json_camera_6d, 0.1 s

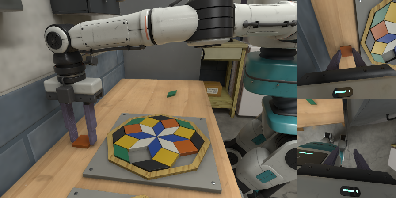R 436 -353 882, 2 92 39, 40 -37 84, 60. L -178 106 509, 2 92 39, 98 6 -20, 46. Base. Camera 310, -2 -92 -39
{"right": {"position": [0.436, -0.353, 0.882], "rotation": [-0.916, -0.137, 0.377, 0.400, -0.366, 0.840], "gripper": 0.060}, "left": {"position": [-0.178, 0.106, 0.509], "rotation": [0.205, -0.386, 0.899, 0.978, 0.058, -0.199], "gripper": 0.046}, "base": [0.000, 0.000, 0.000]}

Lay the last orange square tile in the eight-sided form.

{"right": {"position": [0.436, -0.353, 0.882], "rotation": [-0.916, -0.137, 0.378, 0.401, -0.365, 0.840], "gripper": 0.060}, "left": {"position": [-0.177, 0.098, 0.505], "rotation": [0.205, -0.386, 0.899, 0.978, 0.058, -0.198], "gripper": 0.043}, "base": [0.000, 0.000, 0.000]}
